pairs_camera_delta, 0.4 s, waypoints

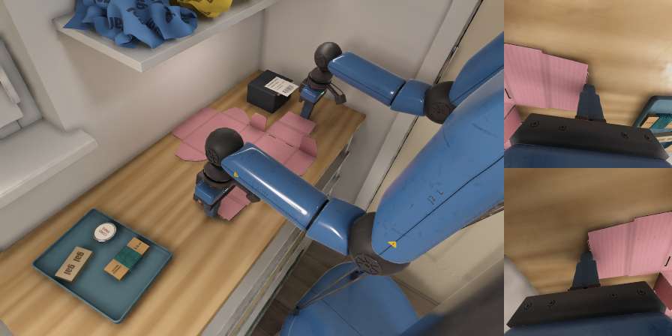R 177 -178 1068, -14 57 81, -57 62 -54, 0. L -99 103 786, -21 64 74, -56 54 -63, 0. Base. Camera 674, 6 -68 -73

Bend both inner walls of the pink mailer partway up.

R: position x=-5 y=-11 z=-27 rotation rx=-0.5 ry=-0.4 rz=+0.2 grip=+1 | L: position x=+9 y=-24 z=-14 rotation rx=+0.3 ry=+0.2 rz=+0.0 | base forward=+0 left=+0 turn_left=+0.0
